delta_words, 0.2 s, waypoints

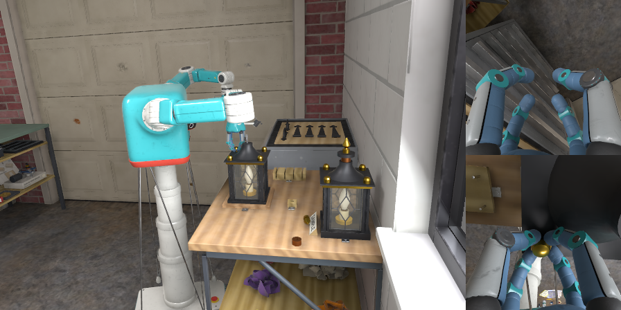R -9 440 1497, 0 100 0, -79 0 -61, 14, tips 0 -13 122, 10 0 122, 0 14 122, -18 0 123. L -49 409 2017, 0 100 1, -100 -1 6, 33, tips 0 23 123, 23 0 123, 0 -23 123, -23 0 123. Base. Camera 645, -2 30 95, 100 6 0

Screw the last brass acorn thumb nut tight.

R left 2 up 1 away 3 tipaway 0 close 14t500514492i482500488m500480487r523500486 L left 1 away 1 tipaway 0 open 1i501500500m500500500r500500500 B500500500
